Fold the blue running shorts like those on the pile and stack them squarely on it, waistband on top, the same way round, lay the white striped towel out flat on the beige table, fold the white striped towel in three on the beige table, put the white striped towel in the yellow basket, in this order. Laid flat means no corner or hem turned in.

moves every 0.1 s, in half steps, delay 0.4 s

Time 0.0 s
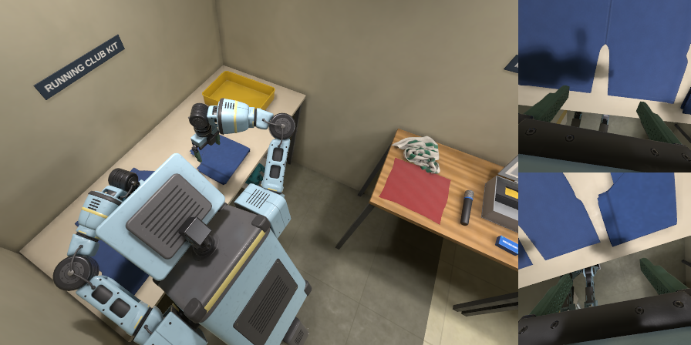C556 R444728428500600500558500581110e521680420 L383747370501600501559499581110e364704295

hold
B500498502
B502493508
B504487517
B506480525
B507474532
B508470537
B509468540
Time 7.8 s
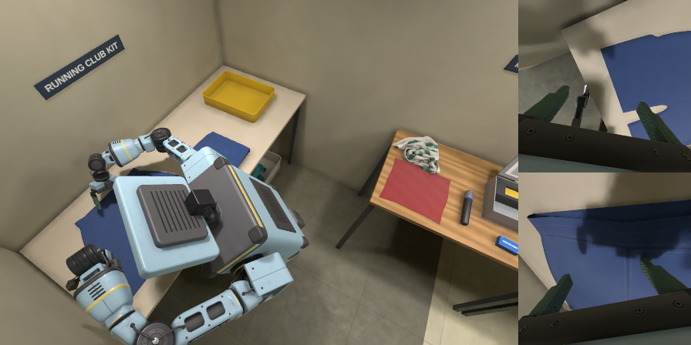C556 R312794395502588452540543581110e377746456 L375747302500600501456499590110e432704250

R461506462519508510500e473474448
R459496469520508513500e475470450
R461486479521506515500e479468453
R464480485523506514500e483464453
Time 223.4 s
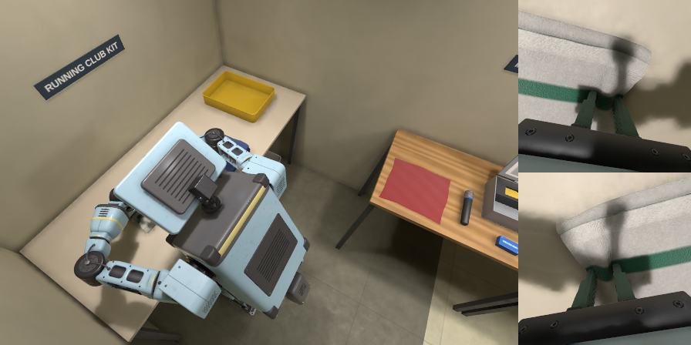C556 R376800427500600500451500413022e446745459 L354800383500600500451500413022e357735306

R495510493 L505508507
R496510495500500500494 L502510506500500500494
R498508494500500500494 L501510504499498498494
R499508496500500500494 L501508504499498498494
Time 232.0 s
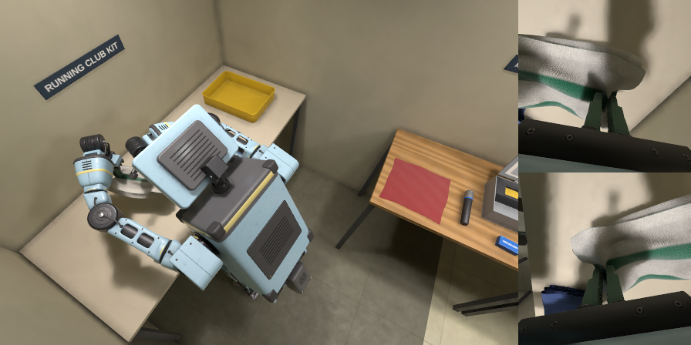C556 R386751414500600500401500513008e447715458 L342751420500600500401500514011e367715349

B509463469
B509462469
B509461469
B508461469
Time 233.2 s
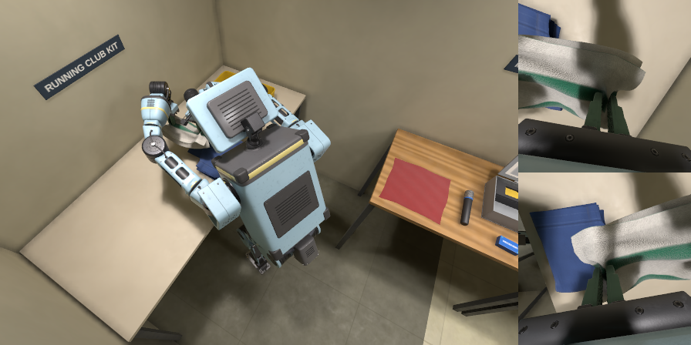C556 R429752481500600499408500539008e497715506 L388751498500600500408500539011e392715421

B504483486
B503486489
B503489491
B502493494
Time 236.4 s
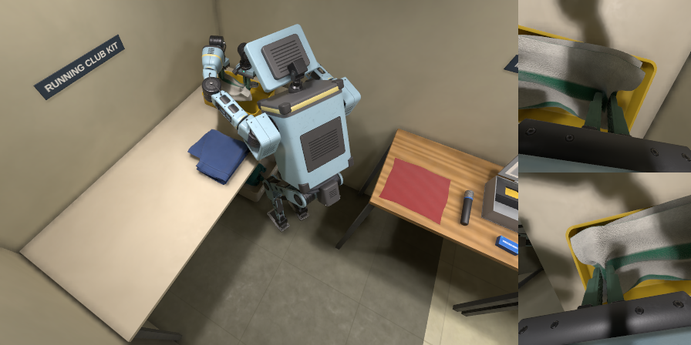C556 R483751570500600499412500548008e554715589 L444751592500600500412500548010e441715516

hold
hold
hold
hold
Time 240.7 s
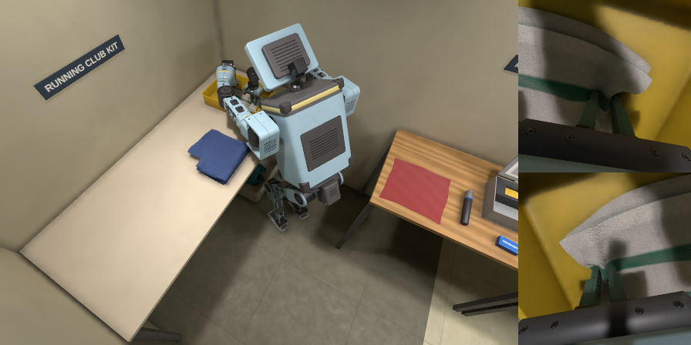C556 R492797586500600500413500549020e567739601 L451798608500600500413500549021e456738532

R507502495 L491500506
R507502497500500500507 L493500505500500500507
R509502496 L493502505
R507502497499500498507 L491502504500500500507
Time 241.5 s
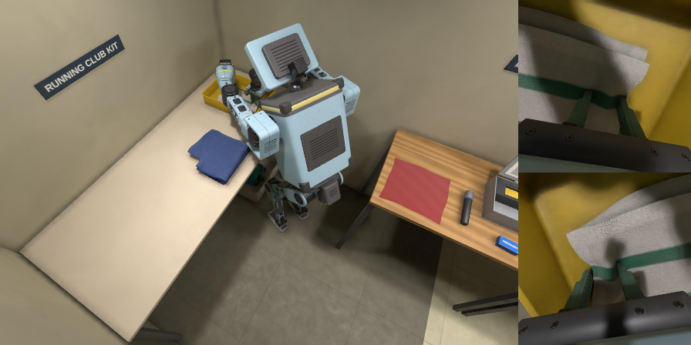C556 R495798584500600500413499549047e570740602 L448798610500600500413500549047e461739534

hold
R500484500 L498484501
R500464500 L499462498
R497444499 L500442496
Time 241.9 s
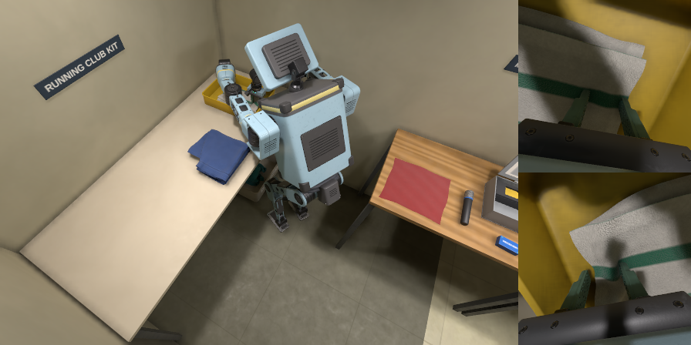C556 R496798583500600500413500549049e570740602 L448799611500600500413500549048e465739536

R496430495 L503430492502498499500
R496422489 L505422485
R495422487e489454494 L505422476500500500500
R496426484 L506428467
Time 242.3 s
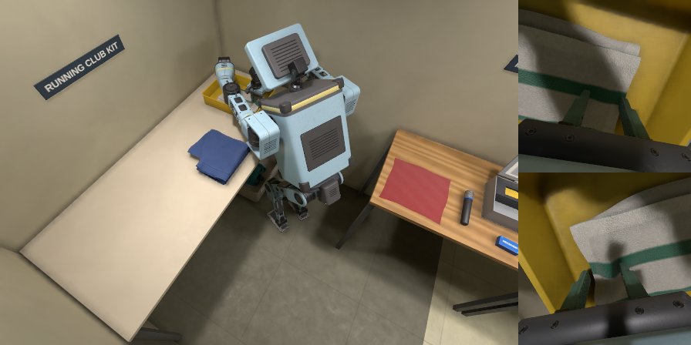C556 R496791583500600500413500549048e570737603 L447791610500600500413500549048e462735535

R497434482 L507436463
R495444478498504501500 L502446458500504500500
R498456475500508500500 L501456454499508498500
R501462470500510500500 L499462444499510498500
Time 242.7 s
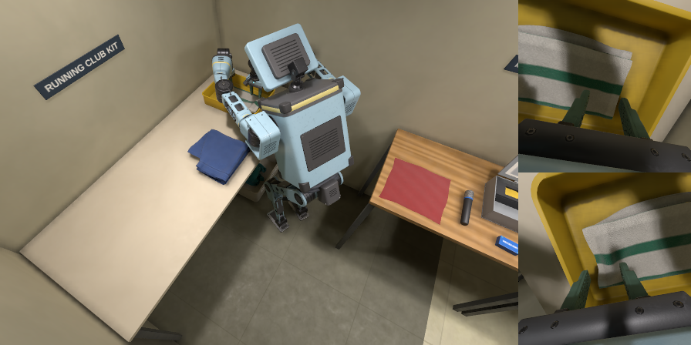C556 R495776581500600500413500549048e569730602 L448777607500600501413499549048e454728530

R503466464500512500500 L495464435500512500500
R506470461500512500500 L492468426498512501500
R508474460500512500500e494474491 L492470421497512499500
R508476460500512500500e494476491 L492476421499512498500
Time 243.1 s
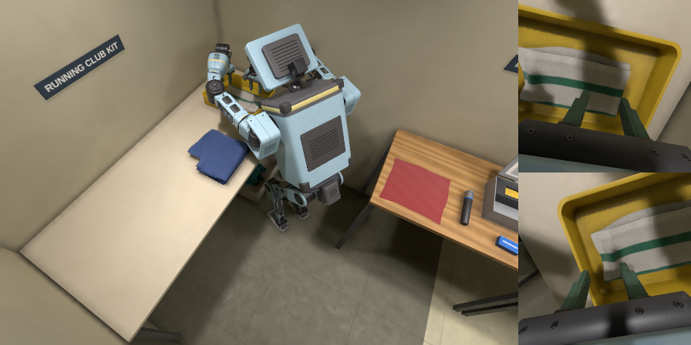C556 R495764575500600500415500553048e566722600 L449764595500600501415499553048e441722519

R508480460500512500500 L491480419499512498500
R508486462500512500500 L492486421499512498500
R507490465500512500500 L493490423497512499500
R506492467499512498500 L493492425498514501500
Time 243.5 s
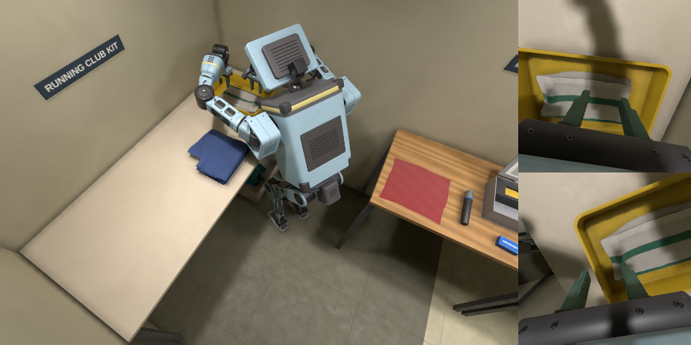C556 R496757566500600500421500561048e565717598 L447757578500600501420499561048e430719505

R507494469497514499500 L494494427500514500500
R507494469500514500500 L493494425499514498500
R507494469500514500500 L493494425497514499500e481498432
R504494468500516500500 L493496425497516499500
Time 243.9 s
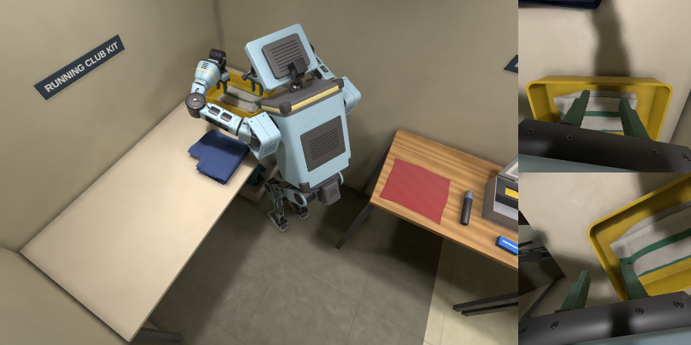C556 R497755559500600500426500567048e564716597 L445755564500600500426499567048e424720494

R505496470500516500500 L493498425500516500500
R506498472500514500500 L493498425500514500500
R506496472500514500500 L493498425499514498500
R507498474500512500500 L496498431499514498500
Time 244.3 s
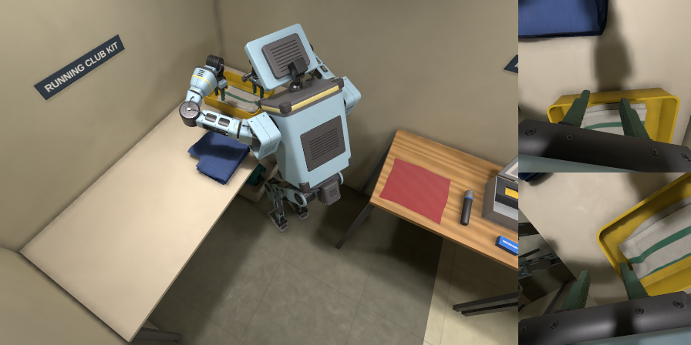C556 R499754553500600500434500575048e562714595 L444754547500600500433499575048e419720479

R506498478498512501500 L494498438498512501500
R505498485498510501500 L497498454498508501500
R503500490500506500500 L498500468499506498500
L499500481
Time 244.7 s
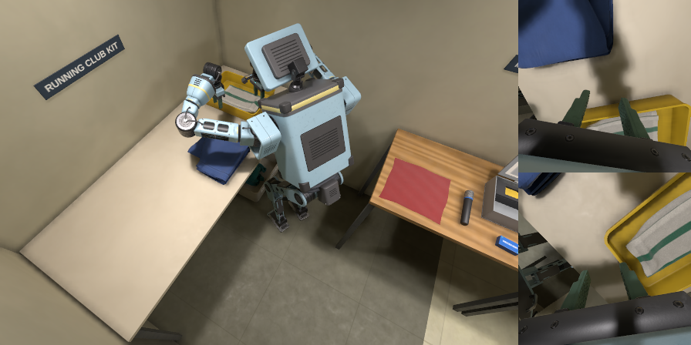C556 R500753546500600500442500582048e560712593 L442753531500600501442499582048e416722463

hold
L500500500
hold
hold
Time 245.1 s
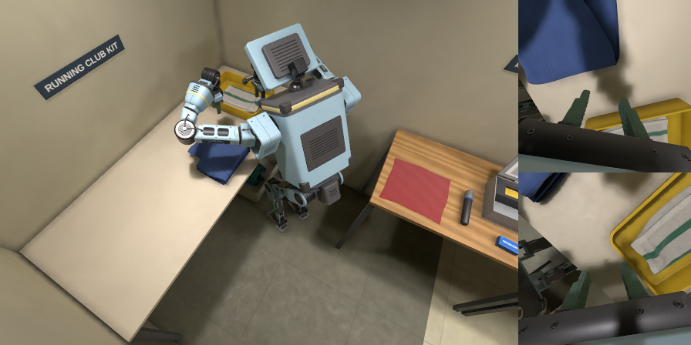C556 R501753543500600500447500585048e559711593 L442753521500600501447500585048e416724453

hold
hold
hold
hold
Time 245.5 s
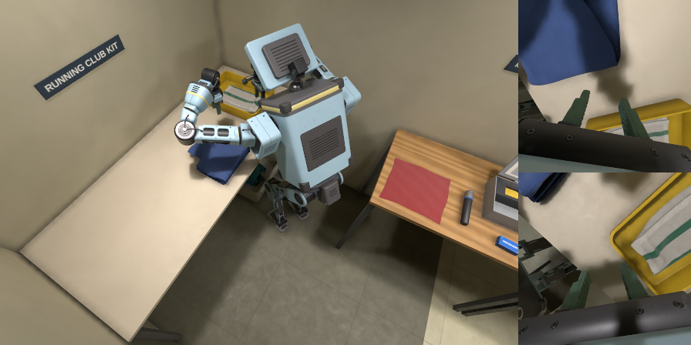C556 R501753543500600500447500585048e559711592 L442753521500600500447500585048e416724452

hold
hold
hold
hold
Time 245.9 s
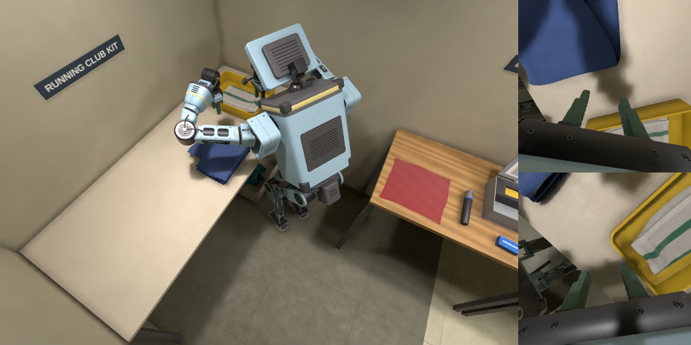C556 R501753543500600500447500585048e559711592 L442753521500600500447500585048e416724452

hold
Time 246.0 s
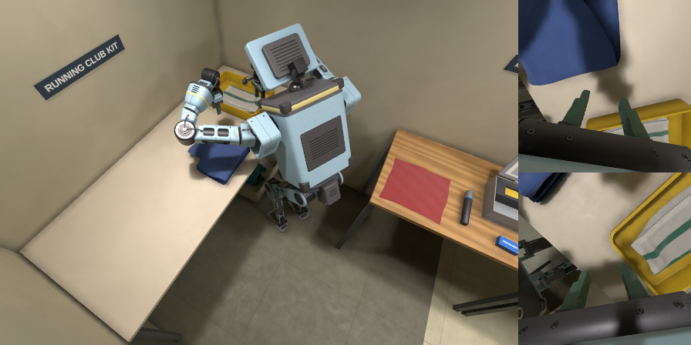C556 R501753543500600500447500585048e559711592 L442753521500600500447500585048e416724452

hold
hold
hold
hold
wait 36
done
